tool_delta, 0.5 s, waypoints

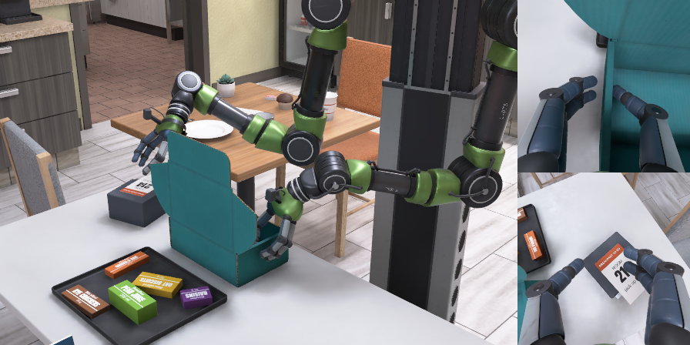R -306 669 1581, -61 75 -27, -40 0 92, 56, tips 0 -37 145, 12 36 147, -12 36 147. L 1 755 1284, -48 74 -46, -69 0 73, 19, tips 0 19 145, 12 -18 146, -12 -18 146. Base. Camera 825, 0 40 92, 100 1 0

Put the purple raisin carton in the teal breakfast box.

R494430507499490503501t500499500i500500500m500500500 L498394499501501498493t500501500i500509500m500509500 B500500500
